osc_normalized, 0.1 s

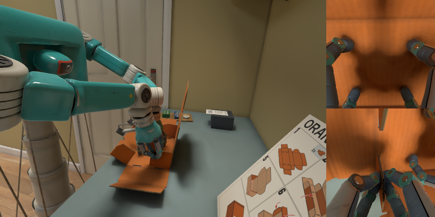R 503 -64 60, 23 18 -96, 64 71 29, 1, tips 0 -6 124, 9 0 123, 0 9 123, -7 0 123. L 466 45 15, 0 0 -100, -71 70 0, 93, tips 0 53 123, 53 0 123, 0 -54 123, -53 0 123. Base. Camera 605 -529 373, -16 94 -30, 98 18 2

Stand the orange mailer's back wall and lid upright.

[0.000, 0.000, 0.000, 0.000, 0.000, 0.000, 1.00, 0.000, 0.000, 0.000, 0.000, 0.000, 0.000, 0.000, 0.000, 0.000, 0.000, 0.000, 0.000, 0.000, 0.000, 0.000, 0.000, 0.000, 0.000, -0.46, 0.000, 0.000, 0.000, 0.000, 0.000, 0.000, 0.000, 0.000, 0.000, 0.000, 0.000, 0.000, 0.000, 0.000, 0.000]
